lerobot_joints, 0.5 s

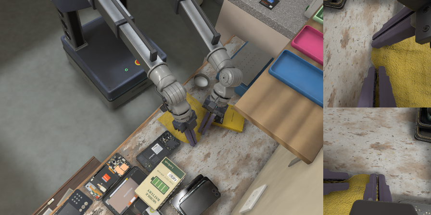R joints 8 160 191 9 -60 -17, 916 -256 776, 51 6 -86, 12 -99 0, 2. L joints -17 218 233 26 -72 122, 903 -196 776, 17 -49 -86, -94 -33 0, 5. Torso joints 489. Camera 1074 -638 1740, -31 35 -88, 65 76 7
{"right_j1.pos": 7.7, "right_j2.pos": 160.3, "right_j3.pos": 190.6, "right_j4.pos": 8.6, "right_j5.pos": -60.0, "right_j6.pos": -16.9, "right_grip.pos": 3, "left_j1.pos": -17.1, "left_j2.pos": 217.5, "left_j3.pos": 233.2, "left_j4.pos": 26.0, "left_j5.pos": -72.2, "left_j6.pos": 122.2, "left_grip.pos": 6, "t1.pos": 489.2}

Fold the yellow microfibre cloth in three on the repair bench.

{"right_j1.pos": 7.4, "right_j2.pos": 161.1, "right_j3.pos": 191.3, "right_j4.pos": 8.5, "right_j5.pos": -60.3, "right_j6.pos": -16.6, "right_grip.pos": 5, "left_j1.pos": -17.3, "left_j2.pos": 216.1, "left_j3.pos": 231.8, "left_j4.pos": 25.9, "left_j5.pos": -72.4, "left_j6.pos": 122.1, "left_grip.pos": 0, "t1.pos": 488.4}
